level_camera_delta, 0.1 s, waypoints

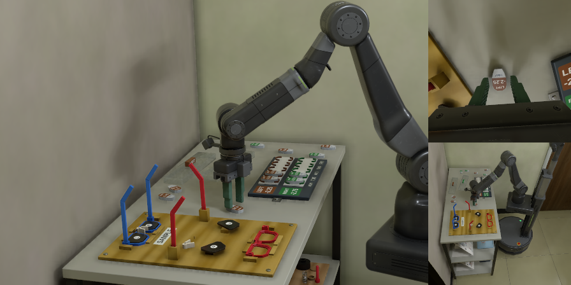R 23 691 1769, 0 100 0, 61 0 79, 40. Base. Camera 720, -1 29 96, 100 4 0

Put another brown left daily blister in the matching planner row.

R500513499500501500500 B500500500
